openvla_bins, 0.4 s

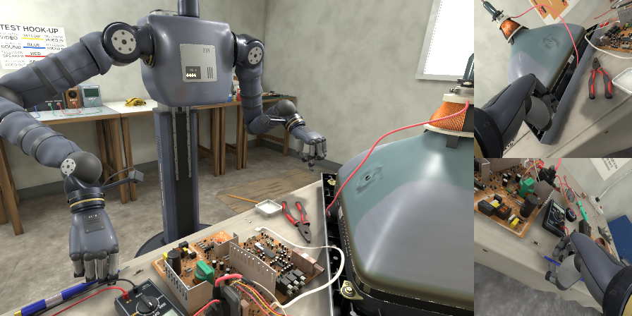R -253 235 526, -6 96 27, 58 25 -77, 6, tips 17 32 106, 18 62 108, 6 44 74, -10 40 66, -21 39 60. L 233 29 843, 16 98 7, -49 2 87, 0, tips 21 -44 80, 18 -47 124, 6 -44 75, -10 -40 66, -22 -39 60. Base. Camera 1108, 2 -94 -34

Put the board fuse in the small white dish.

144 116 129 123 120 126 15 128 128 128 128 127 128 128 128 128 128 128 128 128 128 128 128 128 128 128 128 128 0 128 128 128 128 128 128 128 128 128 128 128 128 128 128 128 128 128 128
